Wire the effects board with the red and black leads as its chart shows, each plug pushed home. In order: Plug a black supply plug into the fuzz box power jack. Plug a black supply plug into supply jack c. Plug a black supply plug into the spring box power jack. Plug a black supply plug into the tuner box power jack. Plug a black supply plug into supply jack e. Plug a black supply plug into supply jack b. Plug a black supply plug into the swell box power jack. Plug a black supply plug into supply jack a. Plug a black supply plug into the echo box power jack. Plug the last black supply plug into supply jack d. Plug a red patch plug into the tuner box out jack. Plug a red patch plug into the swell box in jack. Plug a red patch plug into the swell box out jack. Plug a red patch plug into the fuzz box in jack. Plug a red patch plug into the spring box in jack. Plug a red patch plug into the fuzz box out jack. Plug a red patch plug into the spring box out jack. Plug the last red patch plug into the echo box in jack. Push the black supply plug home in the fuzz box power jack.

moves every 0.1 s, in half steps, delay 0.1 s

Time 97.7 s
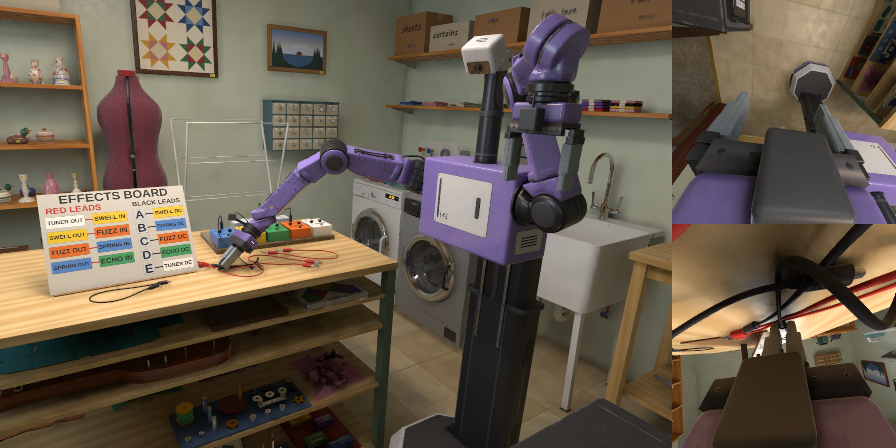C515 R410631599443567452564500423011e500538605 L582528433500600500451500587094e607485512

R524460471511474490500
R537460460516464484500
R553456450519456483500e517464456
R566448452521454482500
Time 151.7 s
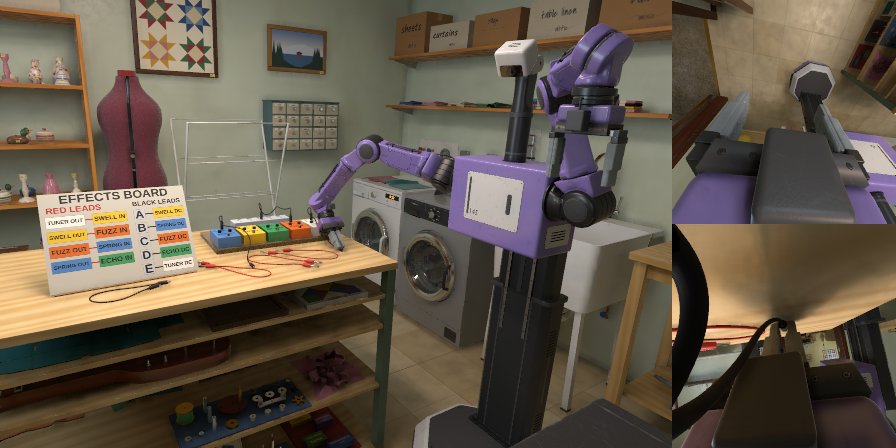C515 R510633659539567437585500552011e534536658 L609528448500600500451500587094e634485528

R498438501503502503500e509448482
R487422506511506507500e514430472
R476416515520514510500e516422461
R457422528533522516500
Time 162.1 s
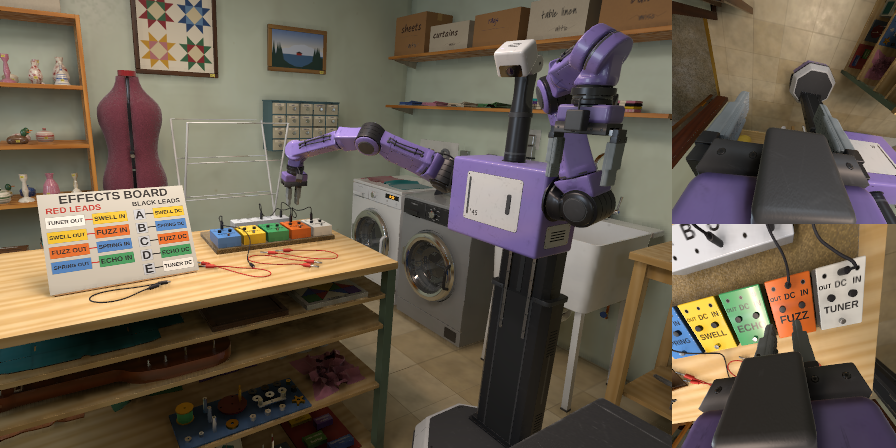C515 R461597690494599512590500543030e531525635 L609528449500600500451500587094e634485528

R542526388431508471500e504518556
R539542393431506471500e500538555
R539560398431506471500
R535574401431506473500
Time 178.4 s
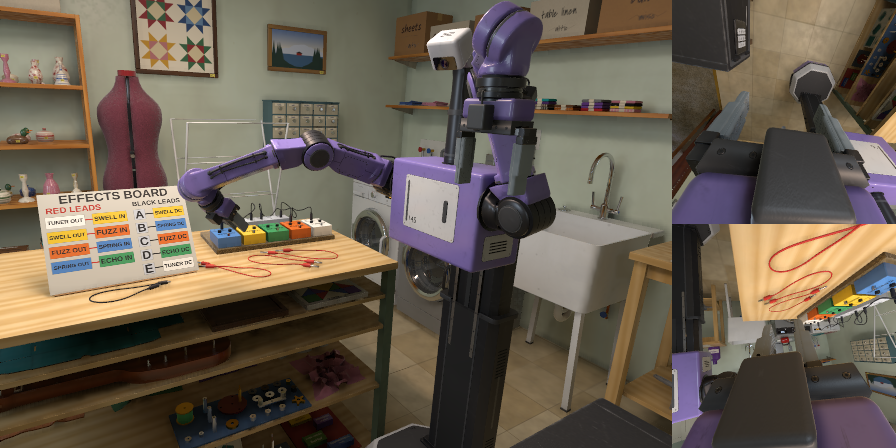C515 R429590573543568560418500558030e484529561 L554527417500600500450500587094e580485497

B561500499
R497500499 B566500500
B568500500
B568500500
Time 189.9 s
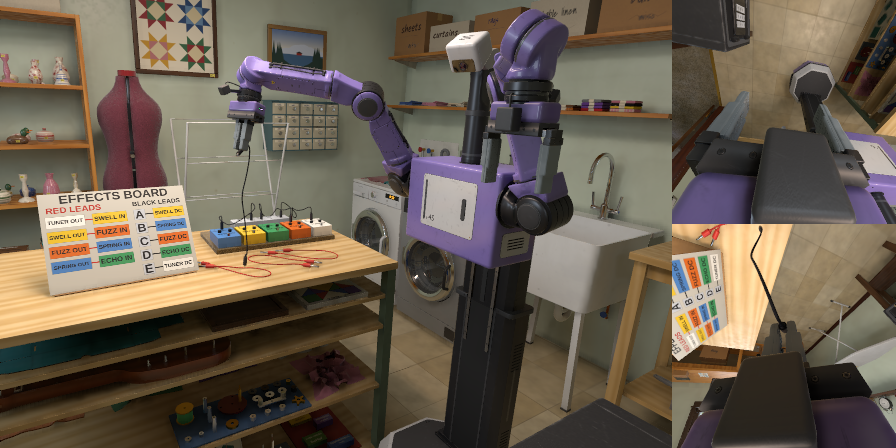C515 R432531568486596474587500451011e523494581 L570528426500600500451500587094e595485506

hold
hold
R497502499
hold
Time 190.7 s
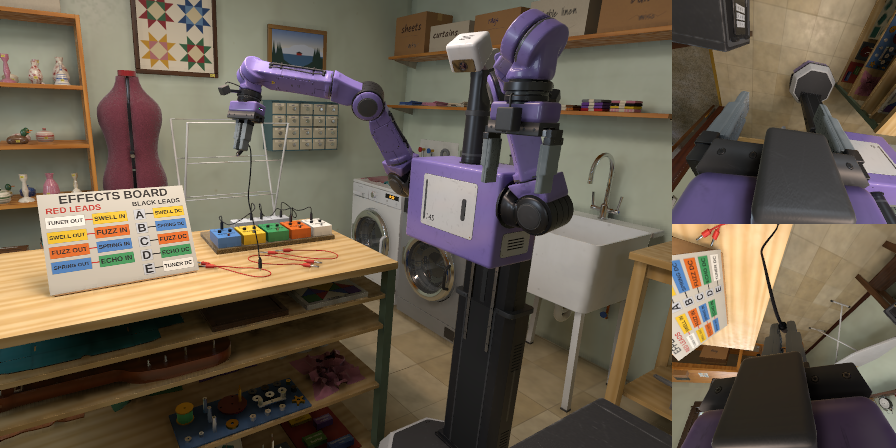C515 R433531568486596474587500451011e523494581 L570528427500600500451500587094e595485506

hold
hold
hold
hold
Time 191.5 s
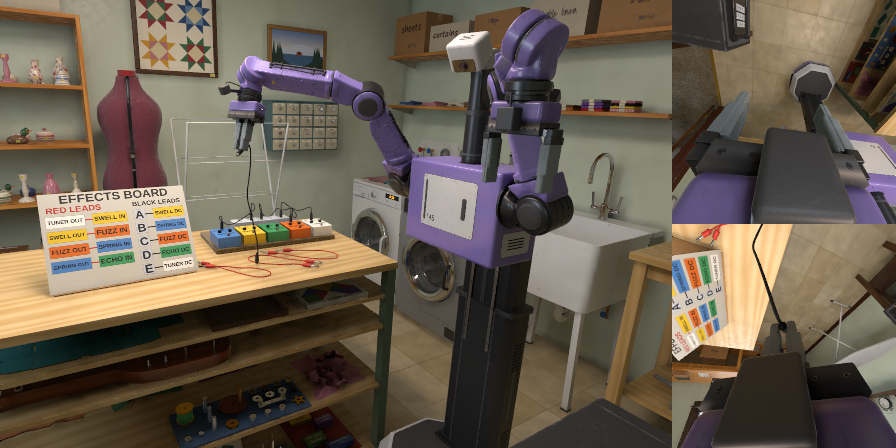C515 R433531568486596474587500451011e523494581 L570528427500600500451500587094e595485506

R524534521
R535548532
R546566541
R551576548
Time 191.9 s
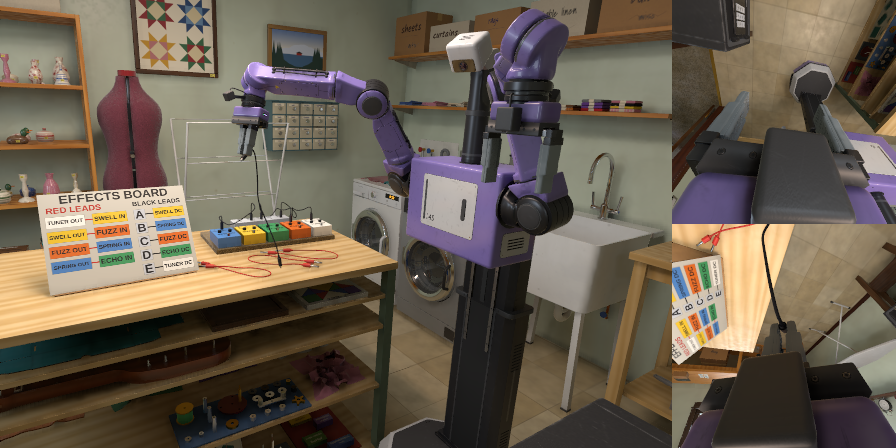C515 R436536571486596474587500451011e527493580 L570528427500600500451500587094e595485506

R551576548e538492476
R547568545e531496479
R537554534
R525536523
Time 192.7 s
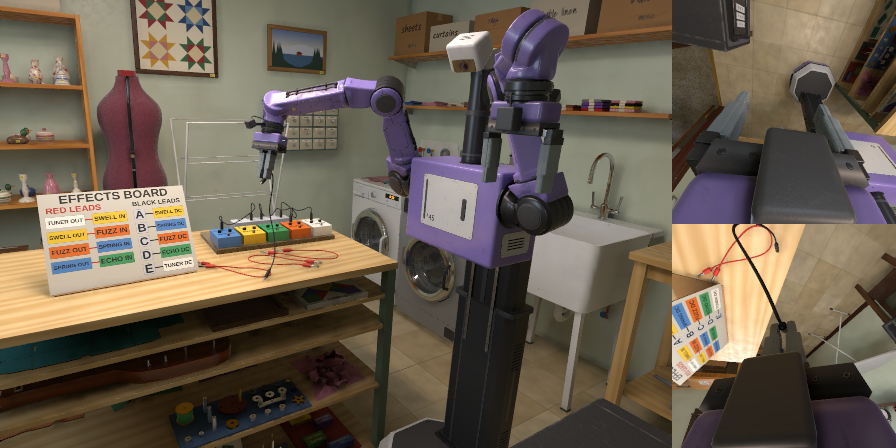C515 R447553582486596474587500451011e536491575 L570528427500600500451500587094e595485506

hold
hold
hold
hold
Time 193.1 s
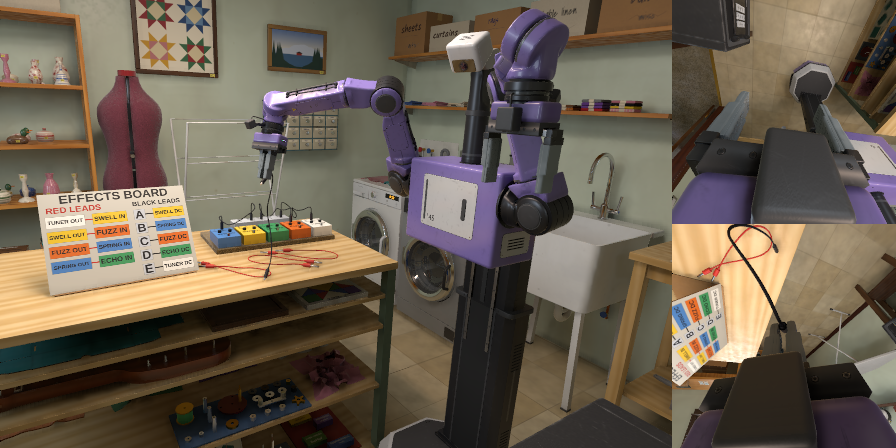C515 R447554582486596474587500451011e536491575 L570528427500600500451500587094e595485506

hold
R493506509
R486514520502498499500
R471528538506494498500
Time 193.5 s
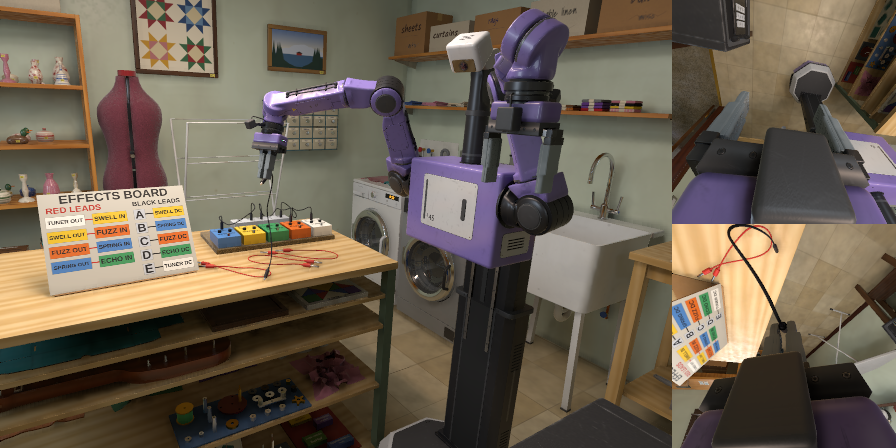C515 R447554582486596474587500451011e535491575 L570528427500600500451500587094e595485506

R456540556509492495500
R441554573513490494500e416532531
R430564586514488493500e405544537
R426570591515488495500e402554542
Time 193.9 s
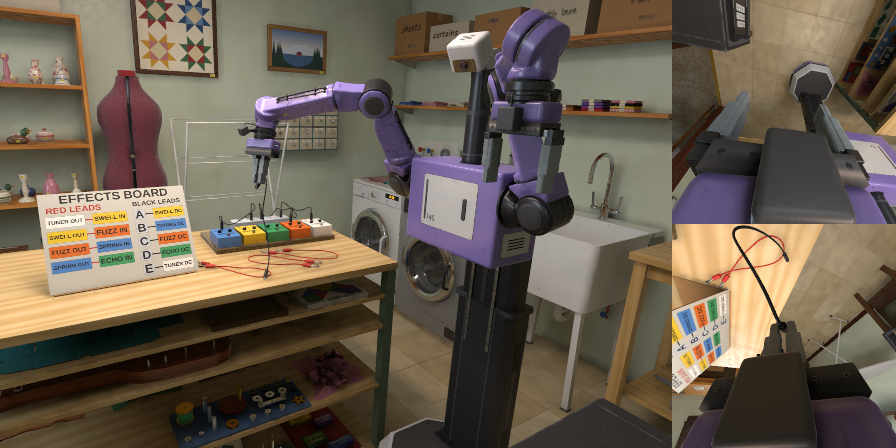C515 R440560590489597478589499455011e526494579 L571528427500600500451500587094e595485506

R425570596515488495500e404562548
R433572599519486493500
R443574604523484492500
R463582612529480492500
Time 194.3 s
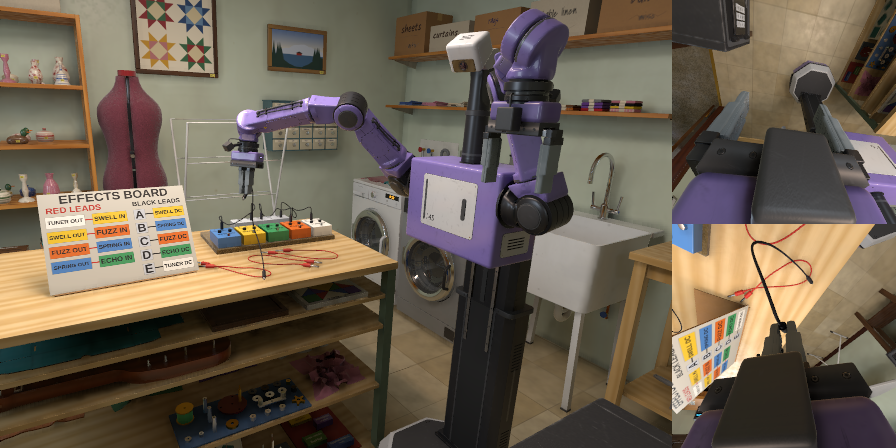C515 R427571606495599486593499462011e509504587 L570528427500600500451500587094e595485506

R481586623537476489500
R502592633545472489500
R514594639551470489500e464568487
R521594641554468490500e470570474
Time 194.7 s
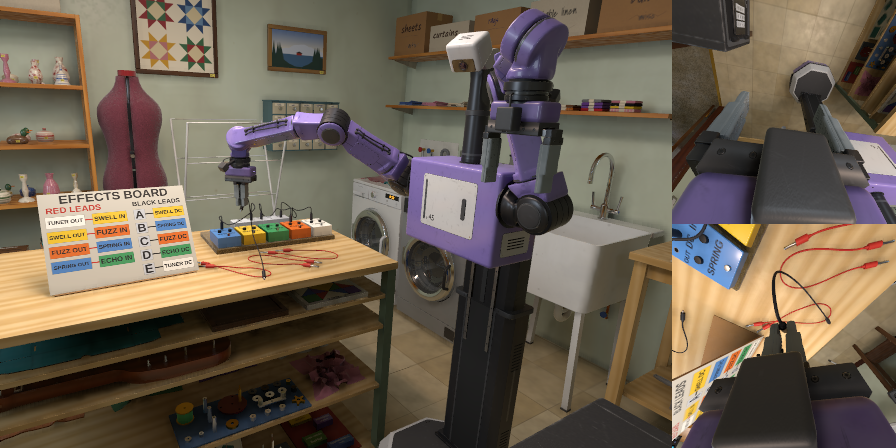C515 R422586626502600505597499475011e498516593 L570528427500600500451500587094e595485506

R521590641554470492500
R512576633551472495500
R503562626547478496500
R489542610542484498500
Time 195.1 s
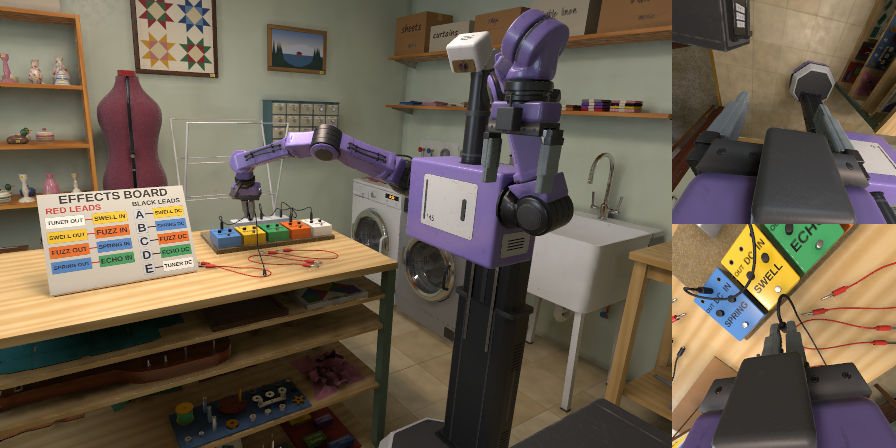C515 R425602650503594535600500492011e493527590 L570528427500600500451500587094e595485506

R479528598535490498500
R469514587532494500500
R466508579528498501500
R465504571524498502500
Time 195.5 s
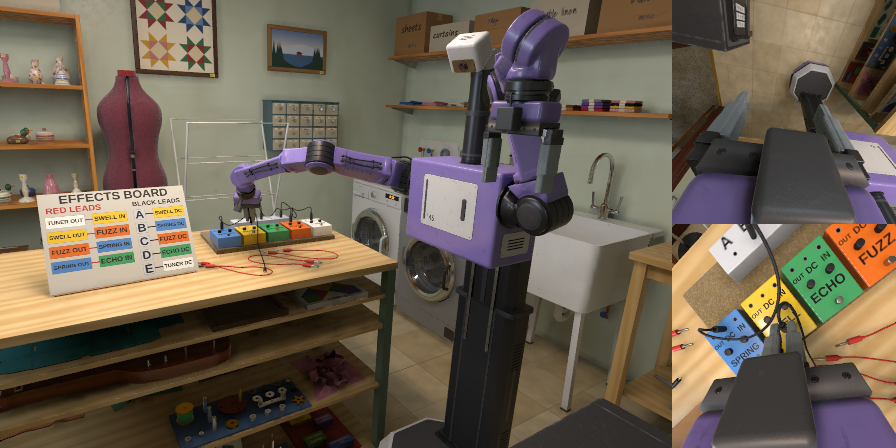C515 R422608667502584555600499499011e489539593 L570528427500600500451500587094e595485506

R471502563522498501500
R477500548515498501500
R484500533511500501500
hold
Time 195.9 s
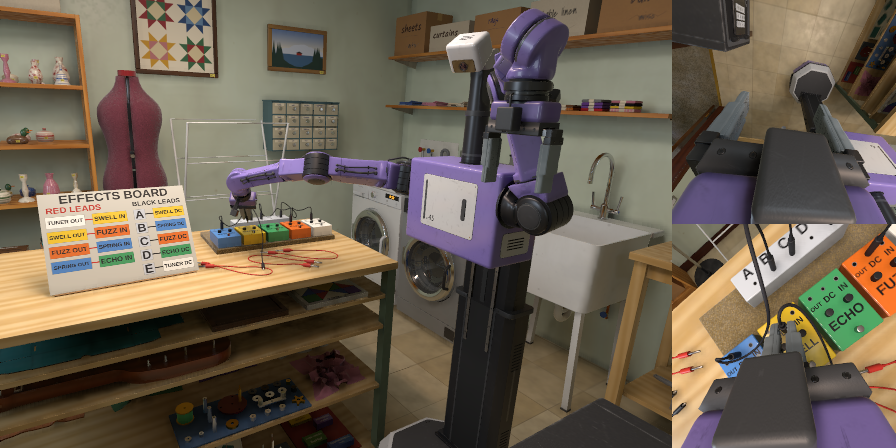C515 R417608679501576565600499499011e487548602 L570528427500600500451500587094e595485506

R496500508504500501500
hold
hold
hold
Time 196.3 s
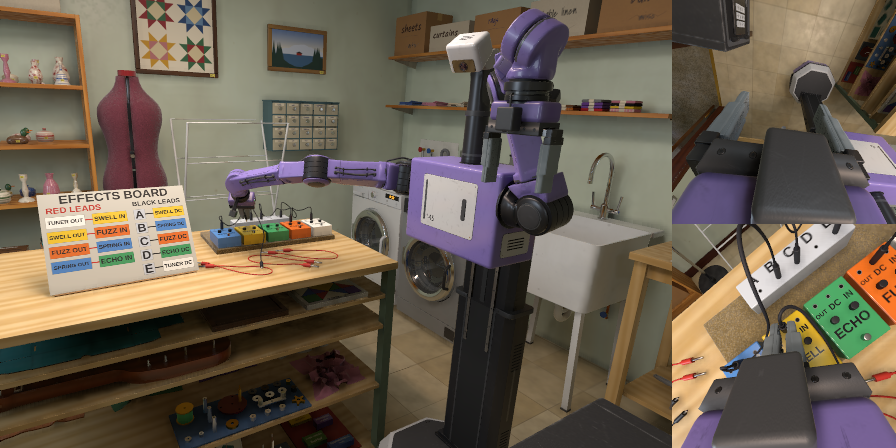C515 R415608681501574567600500499011e487550604 L570528427500600500451500587094e595485506

hold
hold
R499504503
R498508507
R497516510
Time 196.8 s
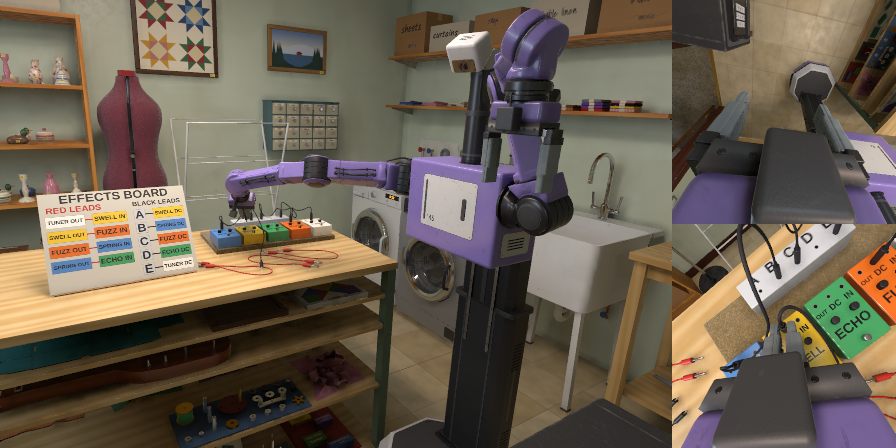C515 R415609681501574567600500499011e487550604 L570528427500600500451500587094e595485506

R497522510
R498522505
R499518503
R500518500498506501500
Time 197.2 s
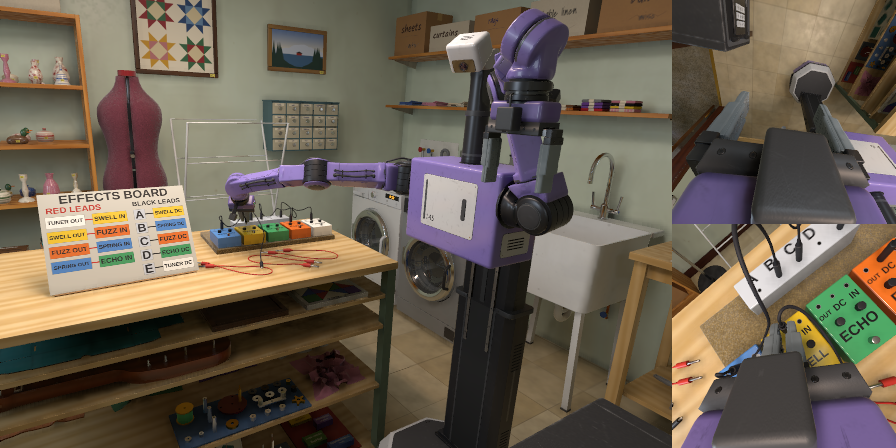C515 R415612682501574567600500499011e487553607 L570528427500600500451500587094e595485506

R499518498498510501500
R500522500500504500500
R499524503500494500500
R501524504500484500500
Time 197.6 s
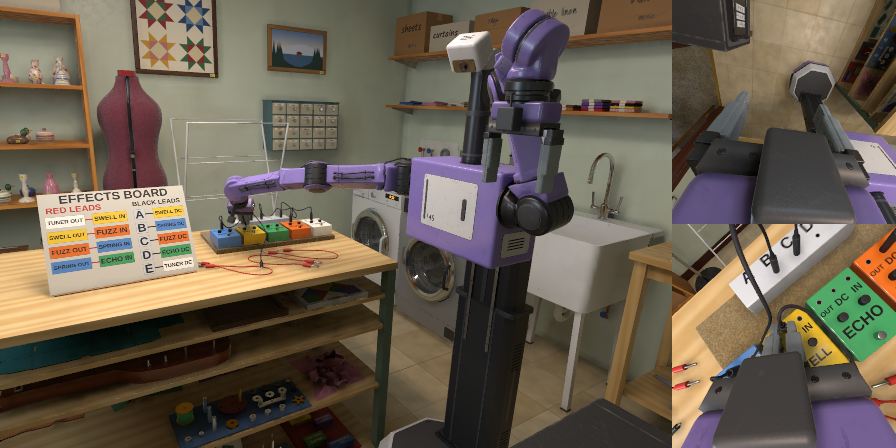C515 R415615682502574567600500496011e487556610 L571528427500600500451500587094e595485506

R501524504500480500500
R499524504497492499500
R499520504495506498500
R499504503497512497500
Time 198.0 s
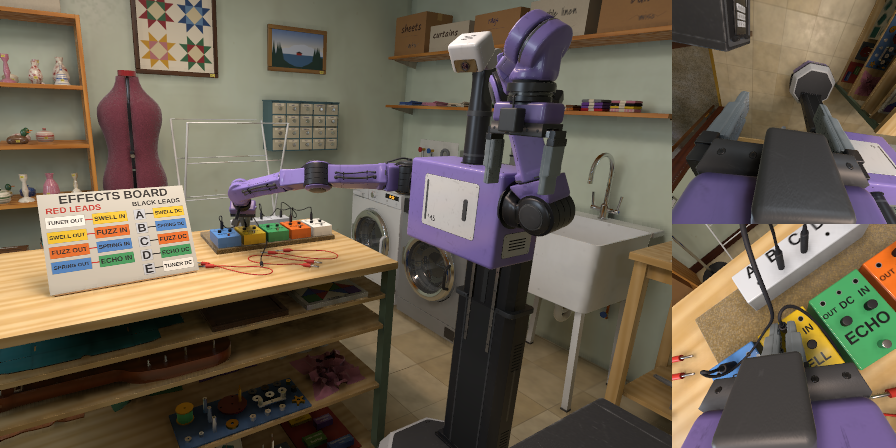C515 R415617682497573568600501504011e487555605 L571528426500600500451500587094e595485506

R501494502
R501492502498504501500
hold
hold
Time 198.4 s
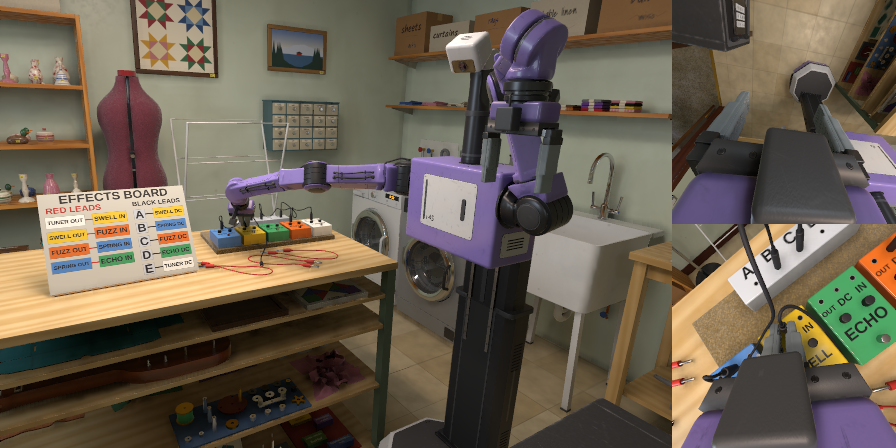C515 R415616682501575566600500499011e487555608 L570528427500600500451500587094e595485506

hold
hold
R503492501502500499510
R503492501502500499509
hold
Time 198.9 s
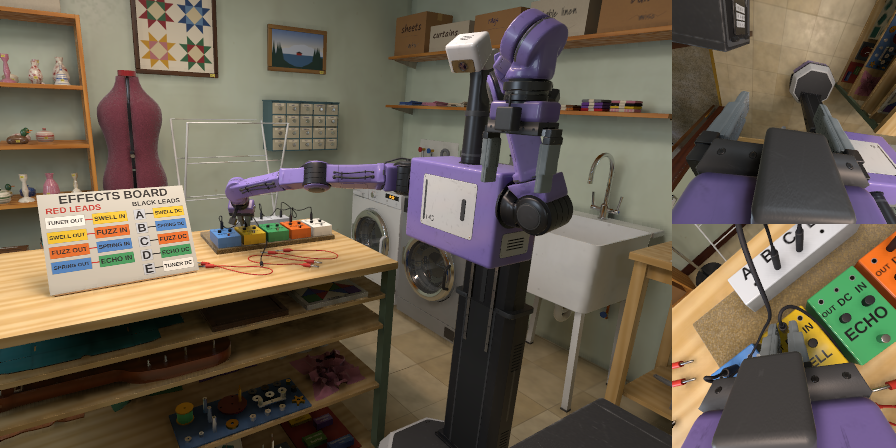C515 R415616682501575566600500499021e487555608 L570528427500600500451500587094e595485506

hold
R499498496
R499490490
R500472477
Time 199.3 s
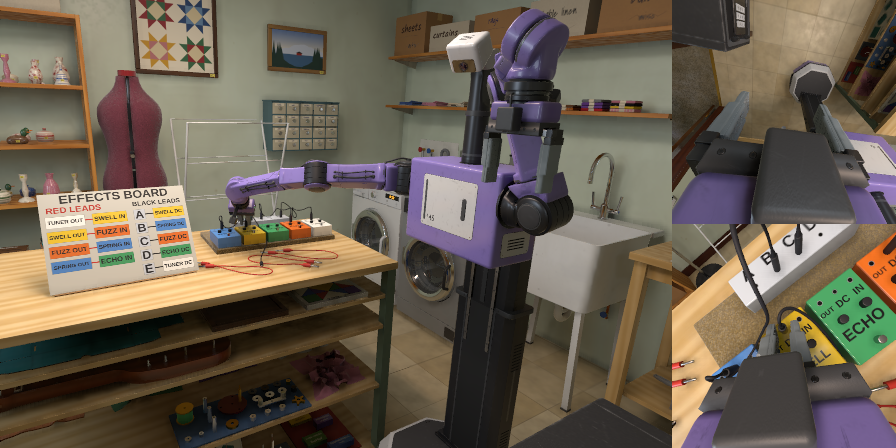C515 R415616682501575567600500499020e487555608 L570528427500600500451500587094e595485506

R501452461496500501500e499464456
R505434447487500500500
R511422435477498500500
R519422426462496500503
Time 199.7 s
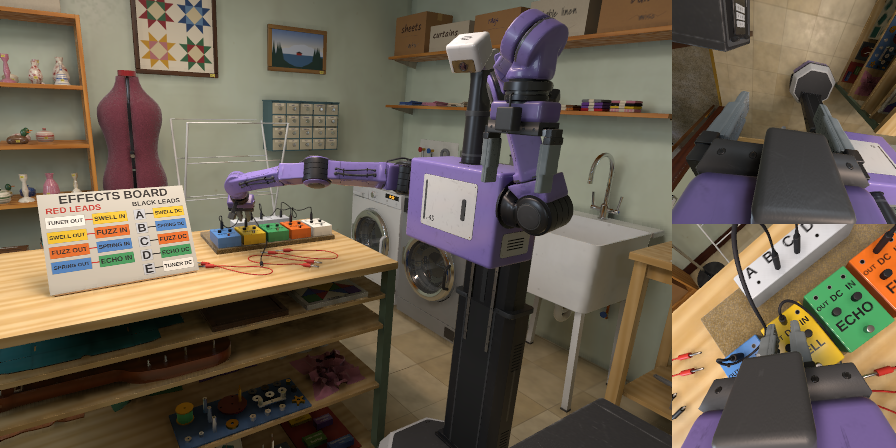C515 R415609677500576565600500499020e487549602 L570528427500600500451500587094e595485506

R527436419447492499500
R534458414434488500505
R537480411425486498500
R538498408422484495503e528424552
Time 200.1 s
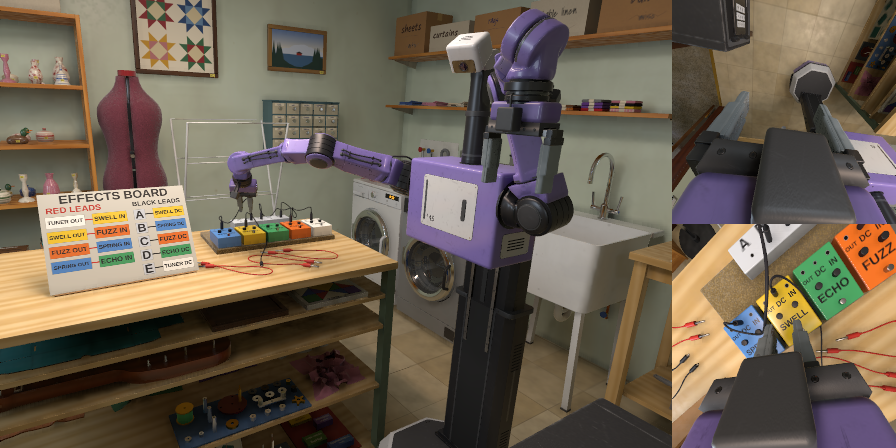C515 R419598664499590543600500503026e491531598 L570528426500600500451500587094e595485506

R540508408421484493500
R538520408421482491500
R539536410420482490500
R539556412420482488500
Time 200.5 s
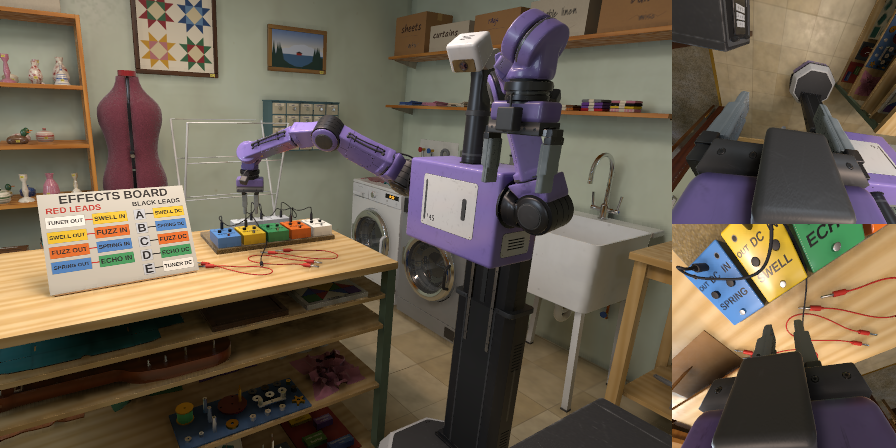C515 R426598649500600499599500513029e495519608 L570528427500600500451500587094e595485506

R539576417421482487500
R535584424425484486500
R531582432432486486500
R526566447443488488500
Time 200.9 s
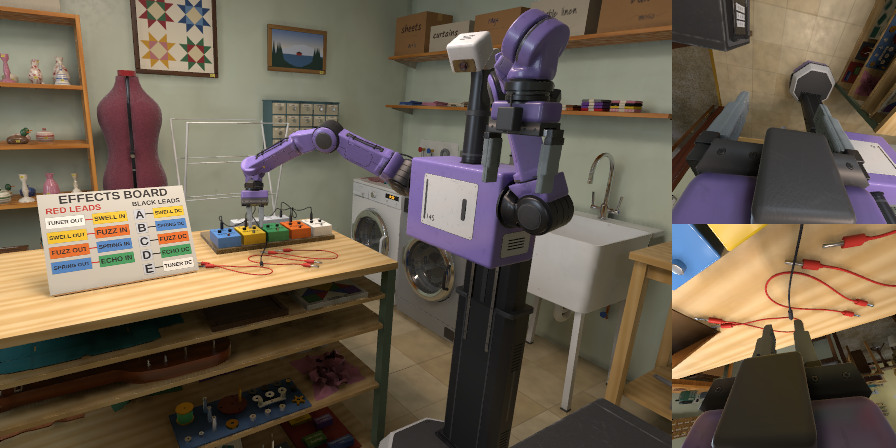C515 R433610634511590457597499523029e495525623 L571528427500600500451500587094e595485506

R521548463459492491500
R514528480473496495500
hold
R503504497
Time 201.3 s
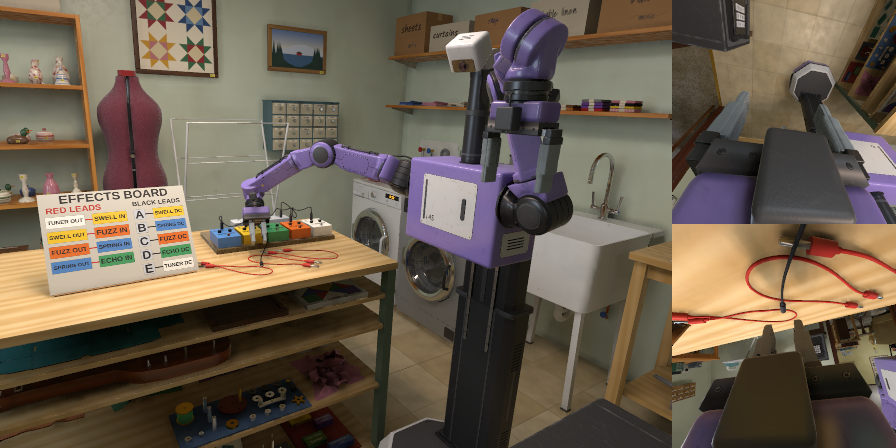C515 R437619627520574435596500529029e493539631 L570528427500600500451500587094e595485506

hold
hold
hold
R502504493500502500496
R506510485497504499500
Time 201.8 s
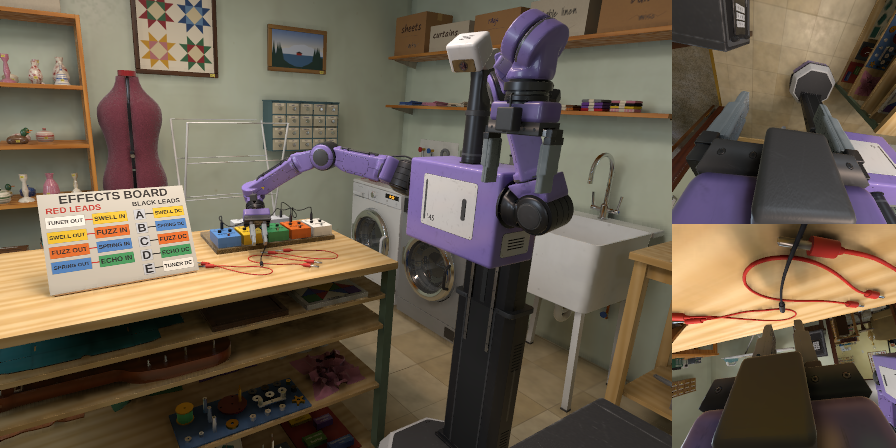C515 R437620626520572433596500529029e493540632 L570528427500600500451500587094e595485506

R508518470495508498500
R511528458493510498500e495492485
R511536452491512499500e493496481
R509542452491512499500
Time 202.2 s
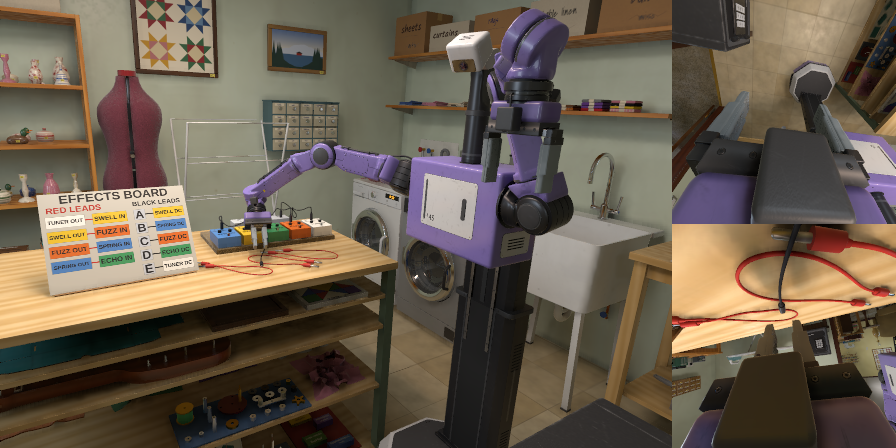C515 R438622622518570431597500526025e493539631 L570528427500600500451500587094e595485506

R507542464
R504538475496506499500
R504528486
R502518493500502500500
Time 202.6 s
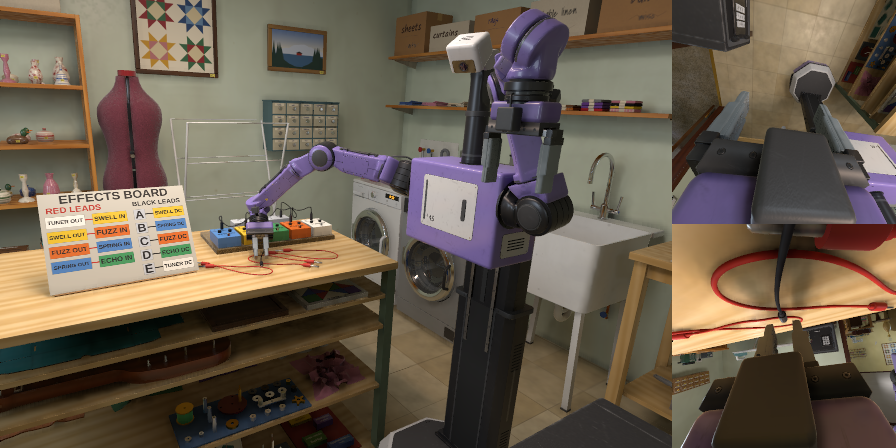C515 R440629615515567427598500520025e492541629 L570528427500600500451500587094e595485506

R501508497
hold
R500502500
hold
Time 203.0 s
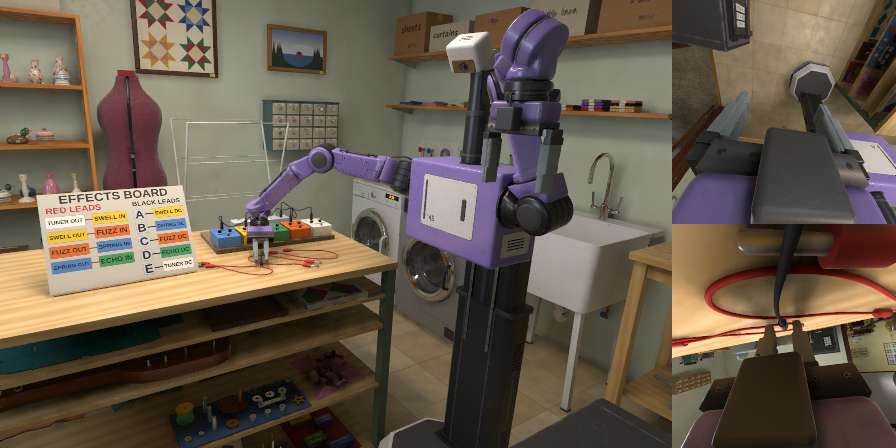C515 R440632614515567427598500520025e492542628 L570528427500600500451500587094e595485506

R500500500
hold
R500498500500500500475
hold
R500500500
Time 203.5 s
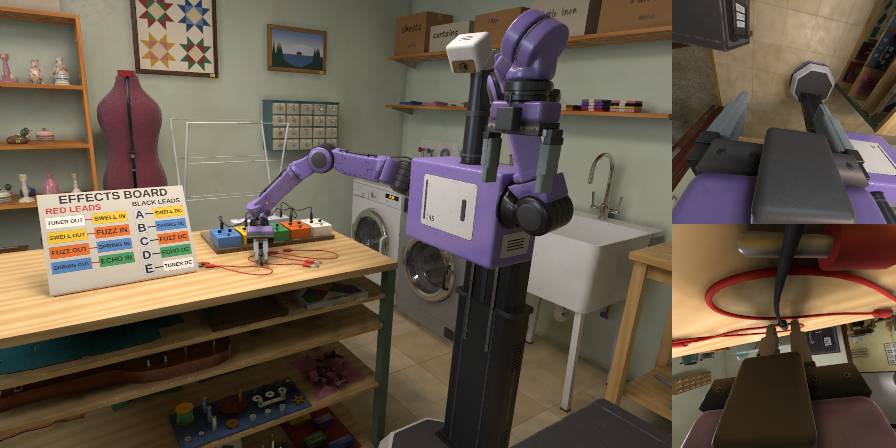C515 R440632614514567427598500520011e492542628 L570528427500600500451500587094e595485506

hold
R500496500
R500484500
R501468502503498501500
